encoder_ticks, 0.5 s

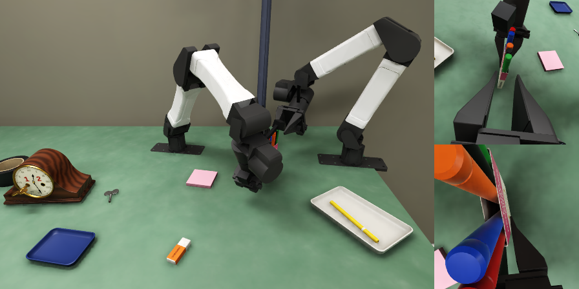R joints 46 38 81 74 65 66, 232 37 46, -44 14 -89, 38 93 -4, 11. L joints 111 -19 143 52 149 -92, 153 72 142, 79 -34 -52, -37 -93 4, 28. Camera 871 71 464, -86 -23 -46, -23 97 -5
2576,2480,2966,2891,2790,2802,11,3311,1833,3678,2641,3742,1005,28

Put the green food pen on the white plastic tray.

2576,2480,2966,2891,2790,2802,9,3228,1796,3710,2512,3728,851,28
